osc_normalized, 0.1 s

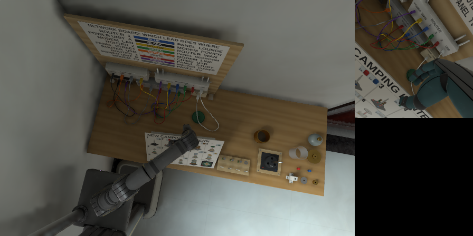R 446 -326 290, -31 -3 -95, 95 8 -31, 35, tips 13 15 105, 18 63 105, 3 64 105. Base. Camera 324 -296 1356, 19 2 -98, 18 -98 1

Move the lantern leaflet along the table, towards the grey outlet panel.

[-0.027, 0.001, -0.064, 0.000, 0.000, 0.000, 0.12, 0.000, 0.000, 0.000, 0.000, 0.000, 0.000, 0.000, 0.000, 0.000, 0.000, 0.000, 0.000]
